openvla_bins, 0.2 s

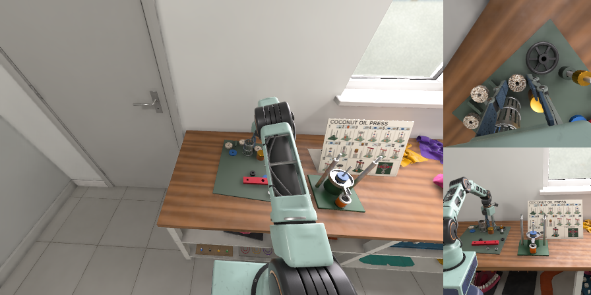R 219 -4 995, 5 65 76, 80 43 -42, 52. Base. Camera 737, 0 -70 -71

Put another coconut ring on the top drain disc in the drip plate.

127 128 128 128 128 128 78 128 128 128
